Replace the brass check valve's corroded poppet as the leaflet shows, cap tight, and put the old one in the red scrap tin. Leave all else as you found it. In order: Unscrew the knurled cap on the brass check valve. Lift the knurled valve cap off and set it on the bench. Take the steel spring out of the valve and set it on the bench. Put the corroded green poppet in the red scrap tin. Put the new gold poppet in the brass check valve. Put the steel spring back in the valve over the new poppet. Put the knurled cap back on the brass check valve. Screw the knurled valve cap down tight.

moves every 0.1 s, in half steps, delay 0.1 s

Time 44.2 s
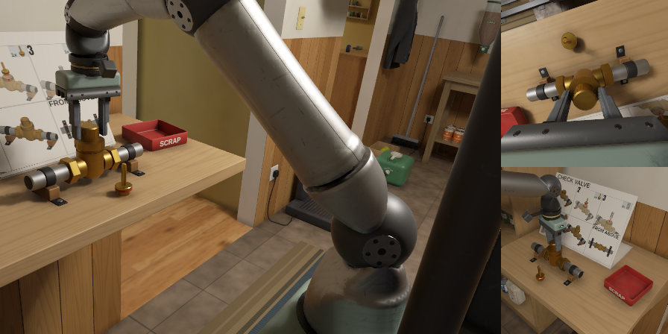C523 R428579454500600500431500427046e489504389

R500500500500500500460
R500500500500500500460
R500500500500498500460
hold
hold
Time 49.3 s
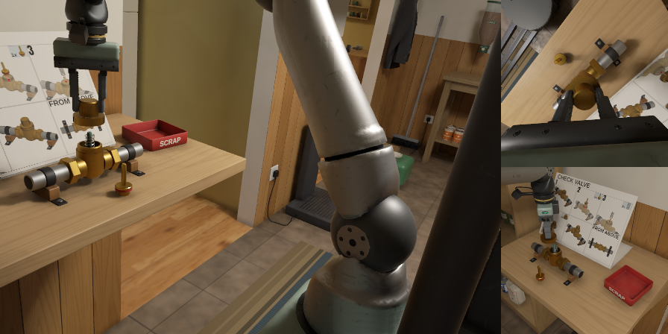C523 R430564448500600500402500481036e513494413

R524518432499606498500
R524528439499610498500
R519540451500610500500
R514550461500612500500
R507564477499612498500
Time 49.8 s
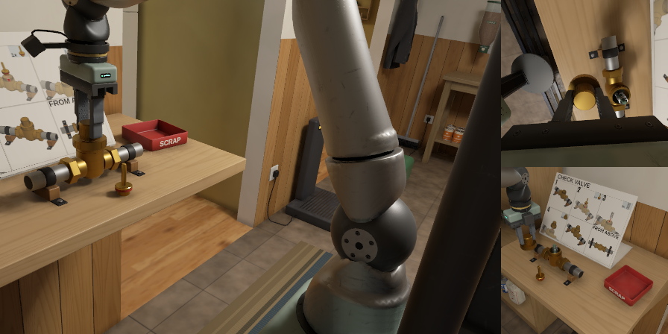C523 R436569432500600500425500566036e518487400

R504574488500610500500
R501578495500608500500
R502576499500602500500
R500560500500578500500
R500538500500552500500
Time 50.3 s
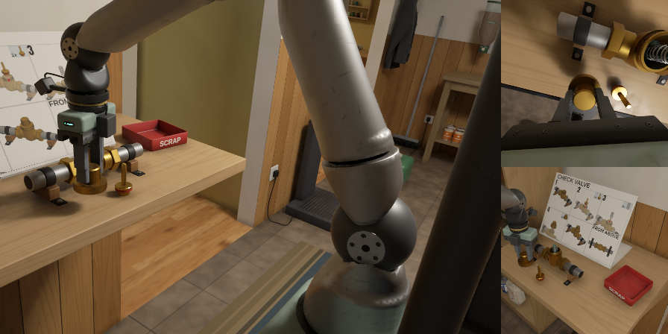C523 R438591427501600500529500596036e512490398

R502516499500526500500
R500504500
hold
hold
R500506500
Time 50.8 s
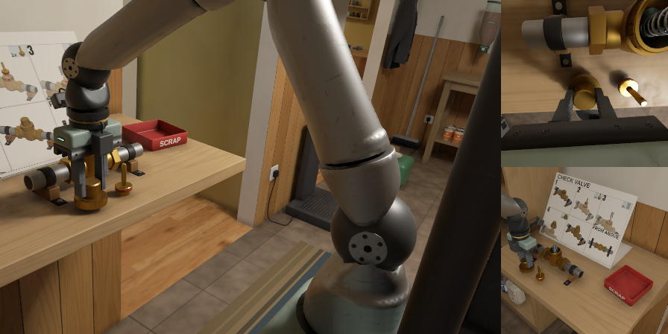C523 R438596427501600500551500586036e509491397

R500514500
R500514500
R500510500500500500521
hold
hold
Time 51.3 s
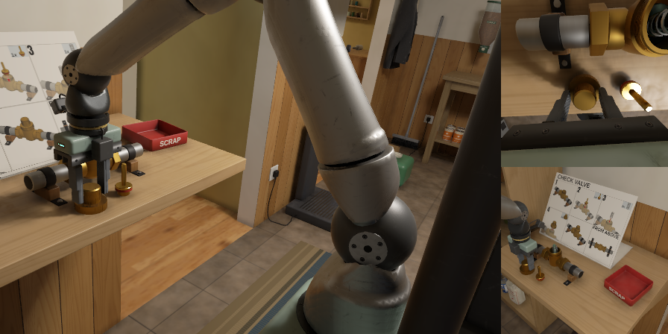C523 R438599427500600500551500586057e508492398

hold
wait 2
R500476500
R500450500
R500426500
R499412503500500500497
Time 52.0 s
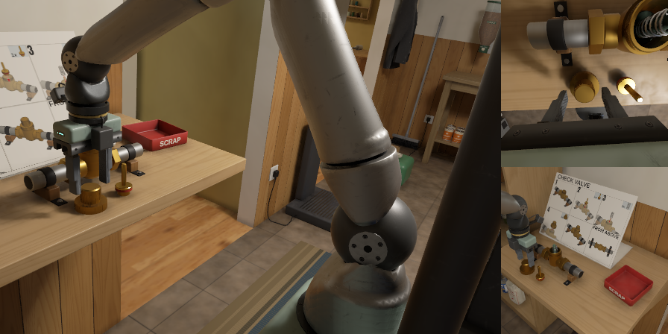C523 R438592427500600500551500586057e510490397

R495412515
R491424531500500500495
R481452554
R473476572500500500494
R468494587
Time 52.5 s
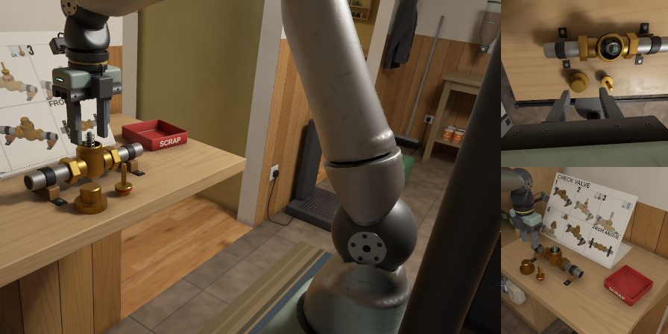C523 R435572436500600500551500586043e514488397

R470500586
R476502568
R485502544
R494502520
R499502505500502500497
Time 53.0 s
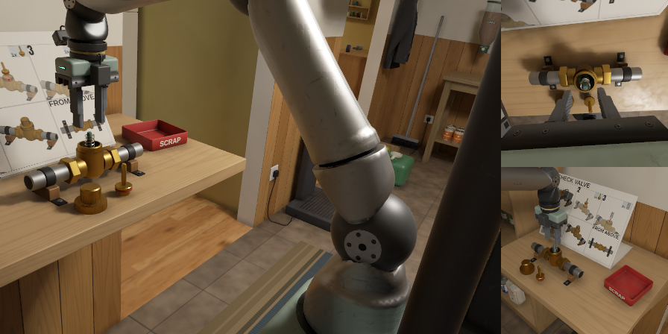C523 R429572454500600500551500586043e504497407

hold
hold
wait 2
R498514501
R498528501
R500534500
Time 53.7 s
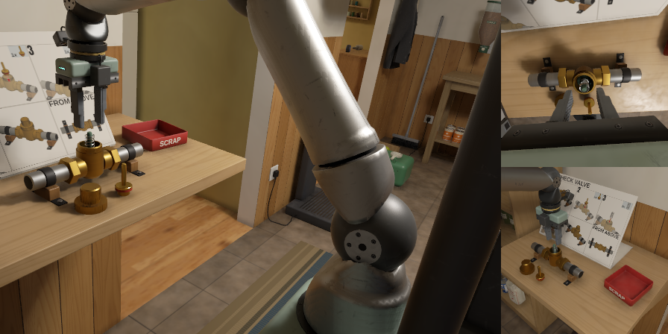C523 R428574454500600500551500586040e504497408

R502534499
R500528500
R500520500
R500510500
hold
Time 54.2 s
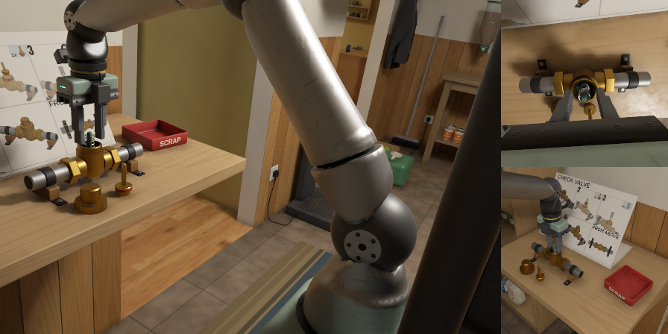C523 R428582454500600500551500586040e502499409

hold
R500500500500500500475
hold
hold
hold
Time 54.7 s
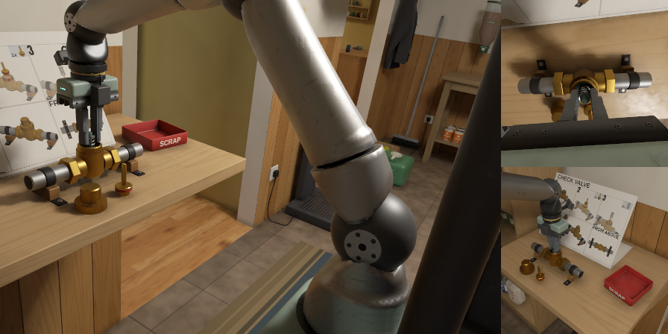C523 R428582454500600500551500586019e502499409

hold
R500500500500500500495
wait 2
R500476500
R500450500
R500430500
R503424501
R518436503
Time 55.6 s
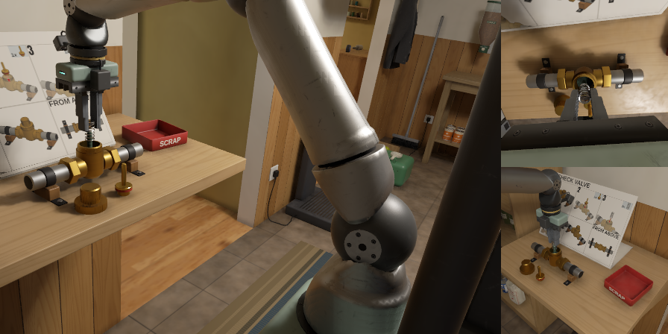C523 R428575454500600500551500586019e504497408

R537458508
R559482513
R576504517
R587524520
R586544518
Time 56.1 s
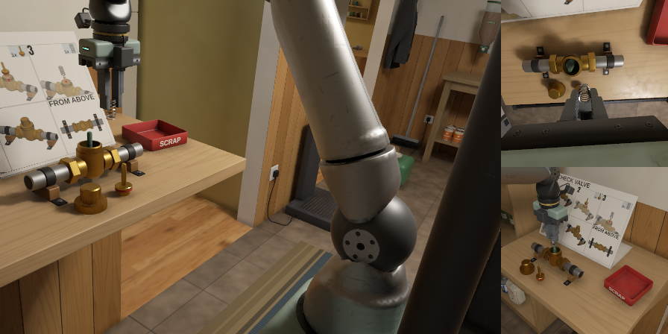C523 R441563457500600500551500586019e514491405

R565568515
R541588510
R519600505
R505594501
R500572500
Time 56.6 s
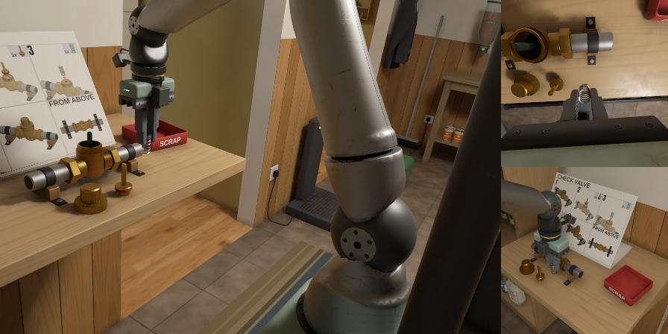C523 R456583460500600500551500586019e519489406

R500548500
R500524500
hold
hold
hold
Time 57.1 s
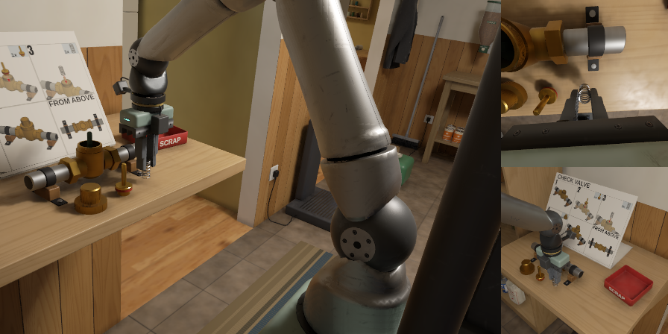C523 R456595460500600500551500586019e515491409

R500508500
R500516500
R499516498
R499510498500500500521
R500504500
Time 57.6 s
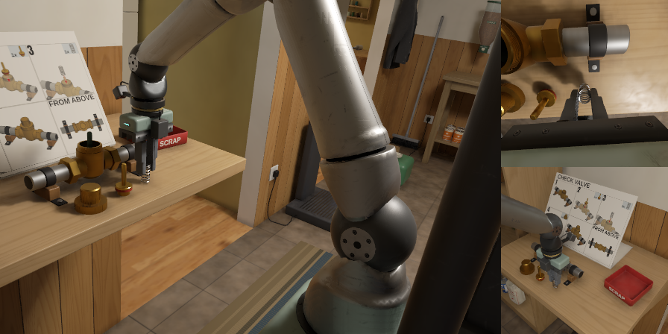C523 R456598460500600500551500586021e514492410

hold
hold
R500500500
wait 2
R500478500
R500452500
R500426500
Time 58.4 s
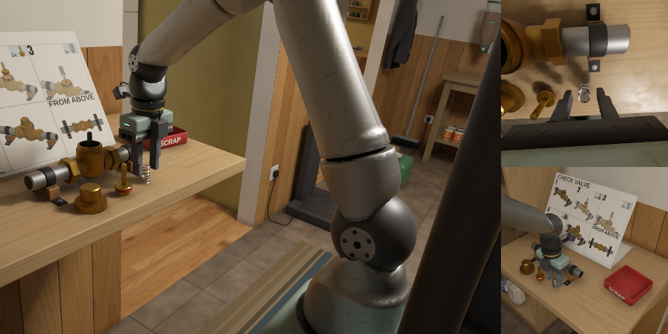C523 R456596460500600500551500586040e515492409

R497414499
R485416495
R467428492500500500496
R442454488
R425478484
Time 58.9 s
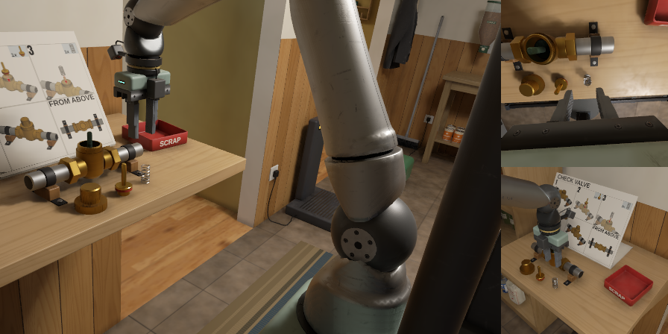C523 R452575459500600500551500586036e519488405

R413496480
R413500480500500500496
R431502486
R454504490
R479502496
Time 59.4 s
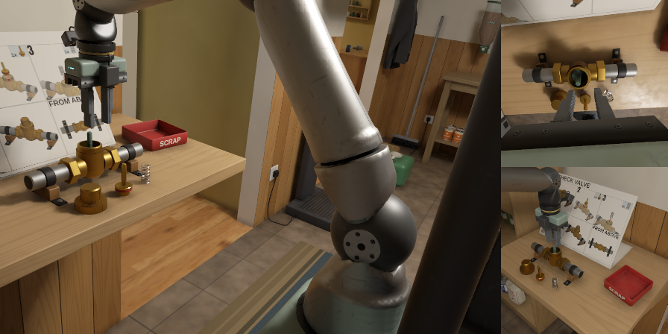C523 R431572455501600500551500586032e506496408

hold
hold
hold
R500522500
R500544500
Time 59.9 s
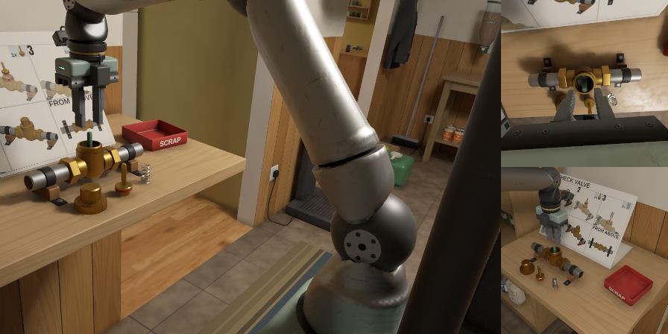C523 R428573454500600500551500586032e504497408

R500544500
R500532500
R502518499
R500506500
hold
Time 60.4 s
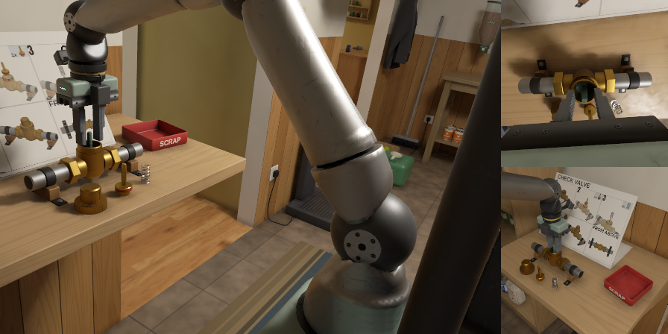C523 R428582454500600500551500586032e502499409

R500500500500500500468
R500500500
hold
hold
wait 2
R500476500
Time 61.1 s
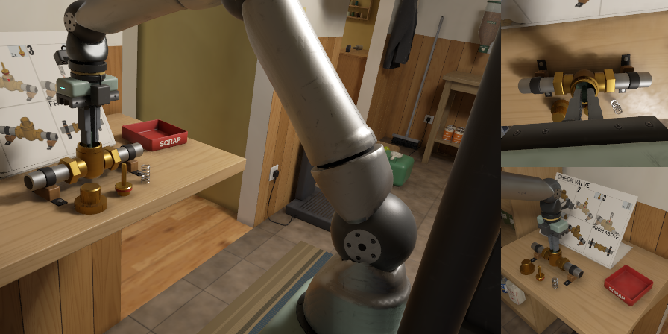C523 R428582454500600500551500586009e502499409

R500454500
R500436500
R500428504
R506438517
R511458533
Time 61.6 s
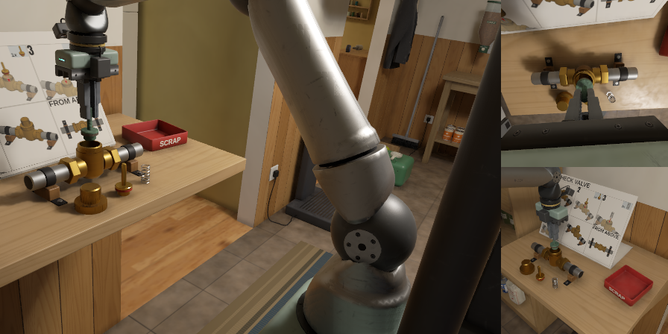C523 R429567455500600500551500586009e505497408

R516484553
R522502571
R526510585
R527512591
R529514595
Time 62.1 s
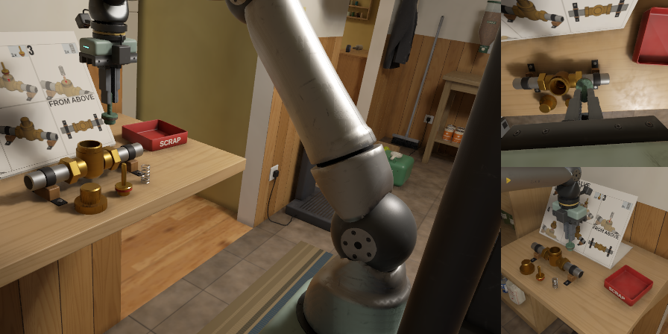C523 R434565473500600500551500586009e504500415

R529514595
R528514597
R530514596
R528512588
R524510579
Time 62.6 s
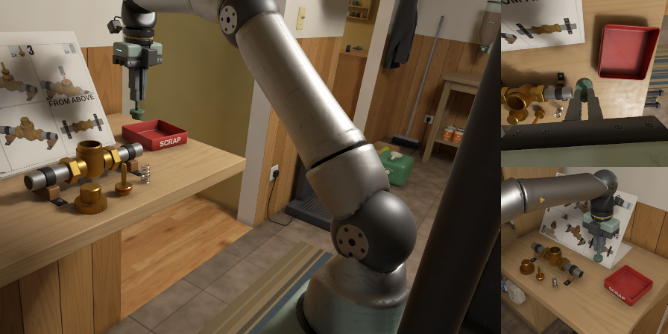C523 R442569500500600500551500586009e503512431

R521514569
R519520563
R517532555
R512542544
R506540525
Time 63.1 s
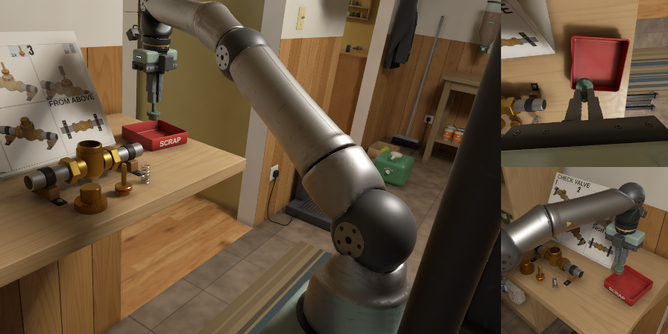C523 R448575517500600500551500586009e502528445

R502534508
R500520500
R500506500
hold
hold
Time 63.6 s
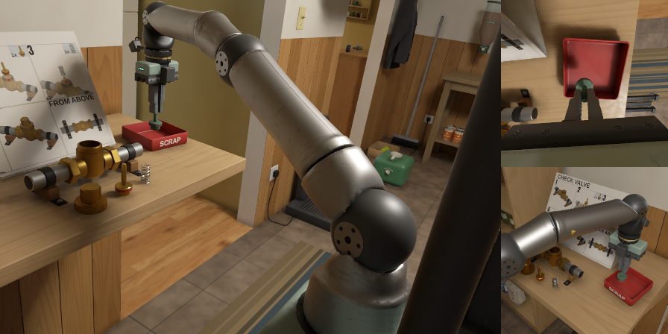C523 R448582520500600500551500586009e502531447

R500514500
R500530500
R500538500
R500536500
R500528500
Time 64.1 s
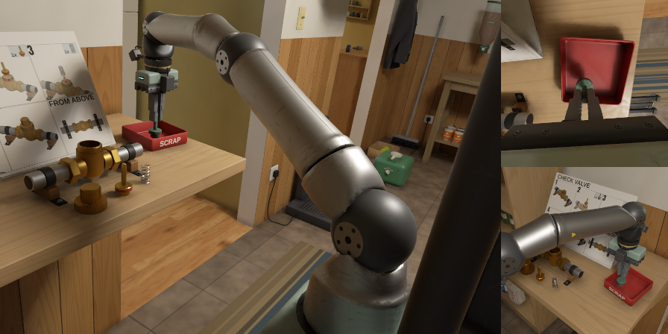C523 R448588520500600500551500586009e502531447

R500518500500500500523
hold
hold
hold
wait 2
R500478500
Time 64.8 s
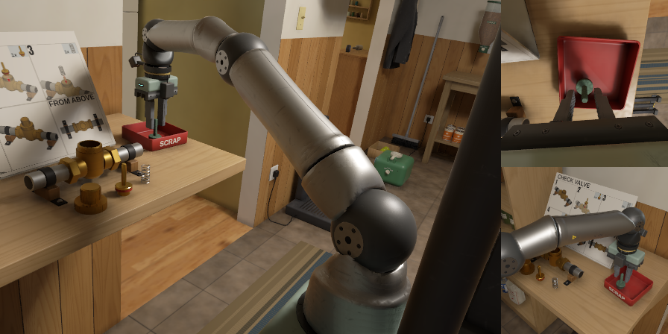C523 R448592520500600500551500586032e502531447

R502454499
R501440495
R499440487
R498456466
R500478442
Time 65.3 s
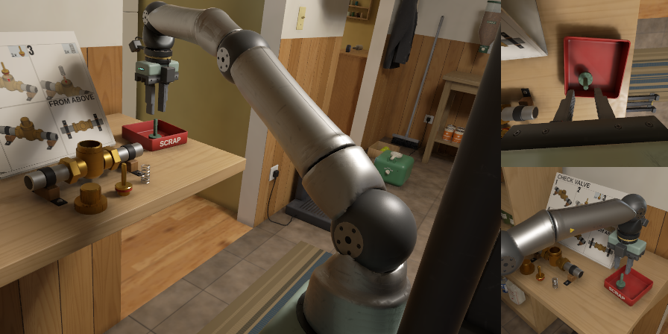C523 R448580518500600500551500586032e502529446

R500492418
R500500404
R501502397
R501502394
R501502394
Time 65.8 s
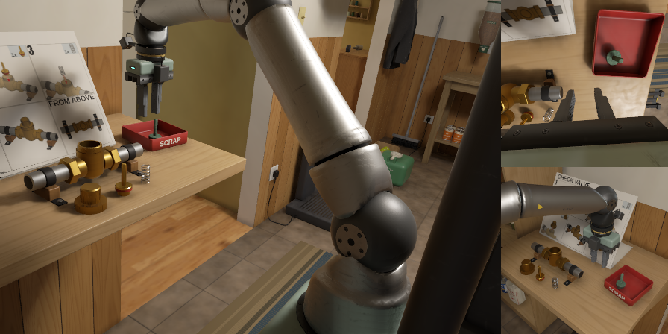C523 R448577499500600500551500586032e507506428

R500502395
R500504395
R501504397
R501502406
R500502416
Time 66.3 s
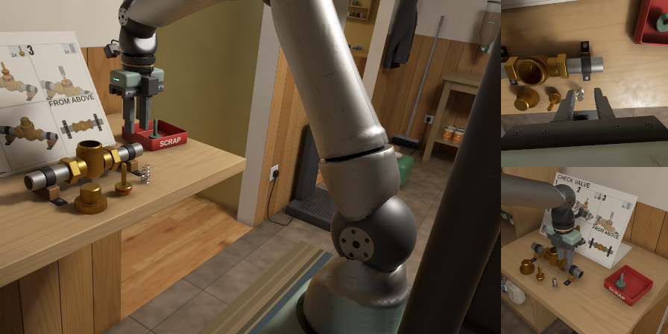C523 R448578467500600501551500586032e514492411

R499502433
R501502448
R501506455
R500510458
R498520469
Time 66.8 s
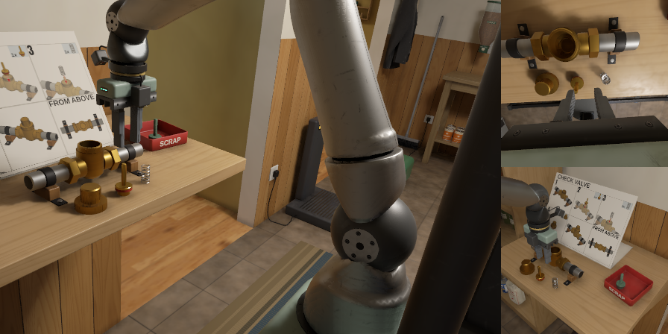C523 R449579449500600500551500586032e519487402

R499524482
R500516493
hold
hold
R501514502
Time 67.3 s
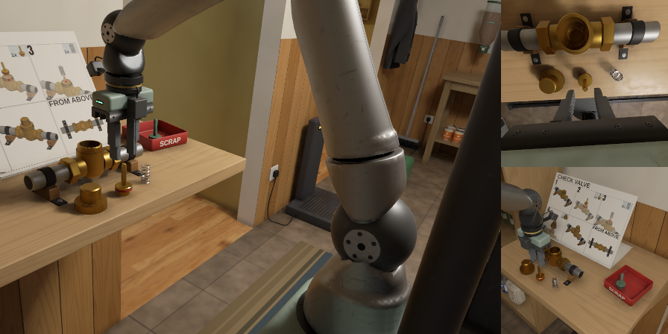C523 R449583444500600500551500586032e519487401

R501526502
R501532502
R500534500
R500528500
R500520500
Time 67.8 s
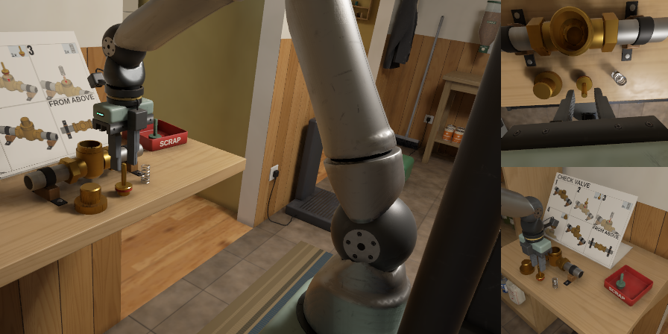C523 R449590444500600500552500586032e516488402

R502510499
hold
hold
R500500500500500500468
hold
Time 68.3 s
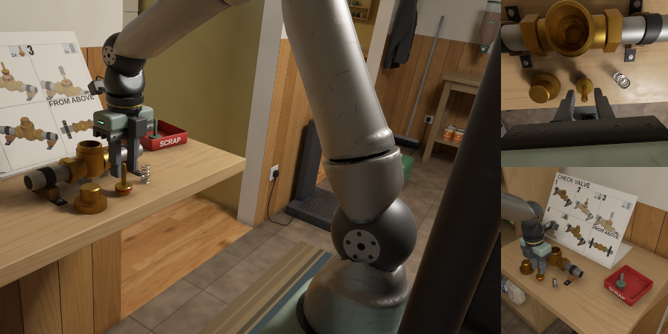C523 R449593444500600500551500586032e515489403

hold
hold
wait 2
R500480500
R500458500
R500436500
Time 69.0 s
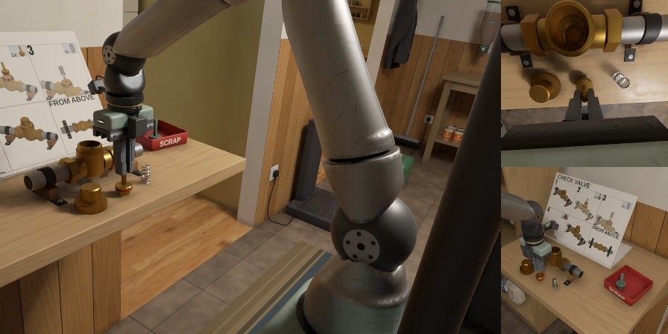C523 R449591444500600500551500586009e516489402

R497420502
R490420503
R480432510
R460454519
R447474528
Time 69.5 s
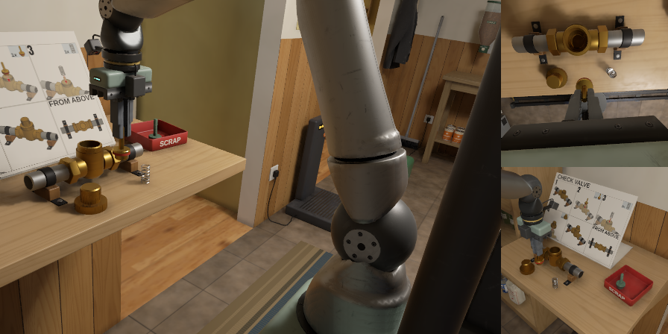C523 R446572445500600500551500586009e520486400

R435492532
R434500533
R447502528
R466502518
R484500508
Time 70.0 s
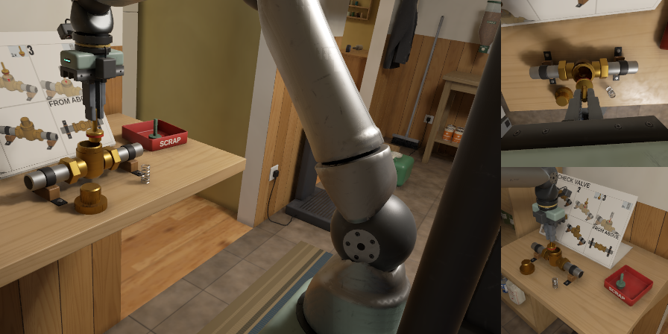C523 R431569453501600500551500586009e507495407

hold
hold
hold
R500514500
R501528502
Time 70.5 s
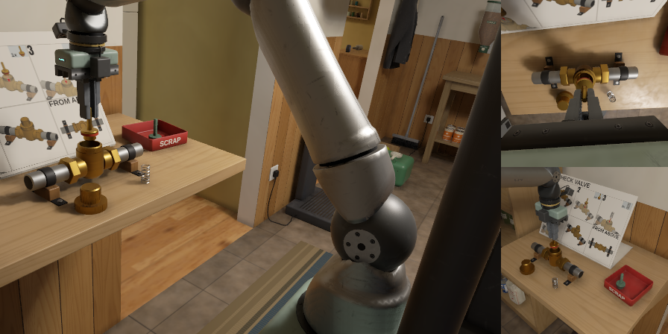C523 R428569454500600500551500586009e505497408

R501534502
R500534500
R500534500
R500532500
R500524500
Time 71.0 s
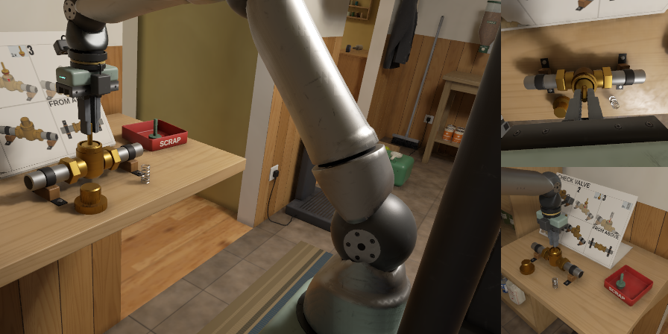C523 R428578454500600500551500586009e504498409

R502518499
Re494500494
R500502500
hold
hold
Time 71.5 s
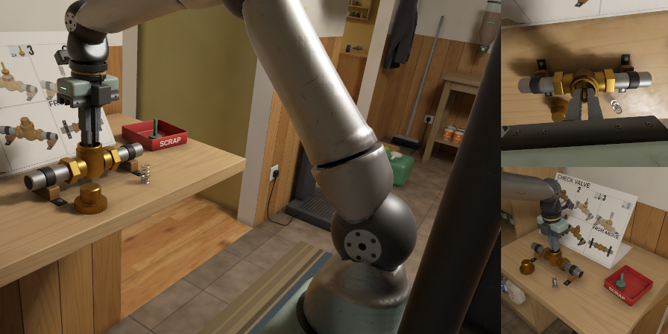C523 R429582454500600500551500586009e503498409

R500502500500500500523
hold
hold
hold
R500486500
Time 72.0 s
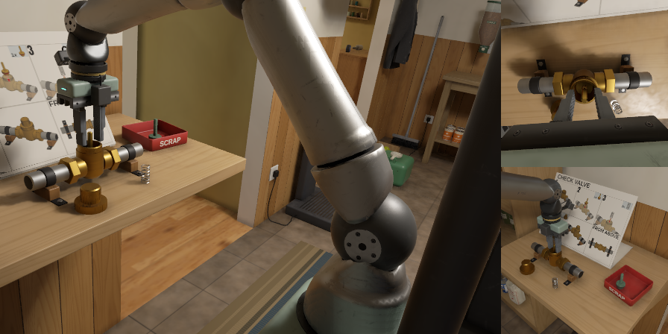C523 R429582454500600500551500586032e502498409

R500466500
R503450501
R510444501
R525456506500500500503
R546478510
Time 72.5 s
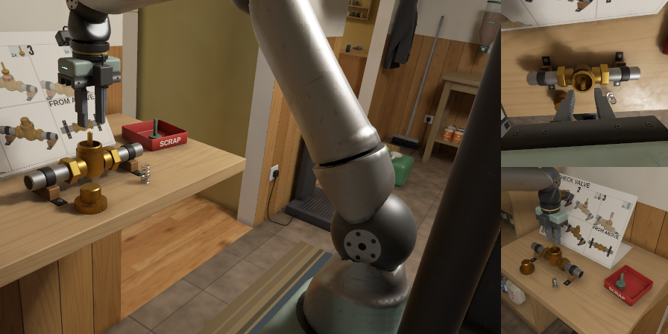C523 R430571455500600500551500586032e505496408

R565494515
R581502519
R584516519500498500505
R576534517
R555554514
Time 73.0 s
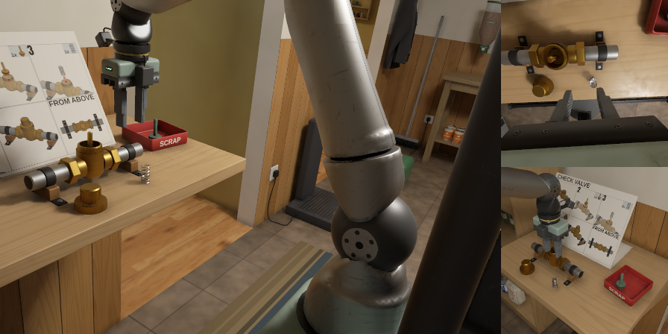C523 R450572459500600500551500586040e517489405

R528572509
R511570503
R503554501
R502532499
R500514500
